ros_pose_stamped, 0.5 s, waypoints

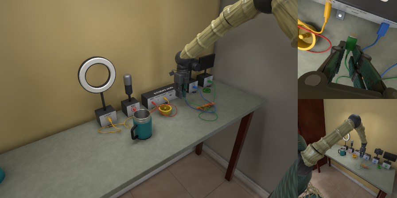R 864 -306 88, 0 0 -100, 2 -100 0, 19. Base. Camera 147 355 624, 74 -44 -51, -53 -85 -4
pose: {position: {x: 0.8636, y: -0.3063, z: 0.0876}, orientation: {x: -1.000, y: -0.011, z: 0.002, w: 0.002}}
gripper: {position: 0.0187}
base: {forward: 0.0000, left: 0.0000, turn_left: 0.000}

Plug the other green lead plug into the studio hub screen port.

pose: {position: {x: 0.8855, y: -0.3059, z: 0.0594}, orientation: {x: -1.000, y: -0.011, z: 0.001, w: 0.001}}
gripper: {position: 0.0000}
base: {forward: 0.0002, left: 0.0000, turn_left: 0.001}
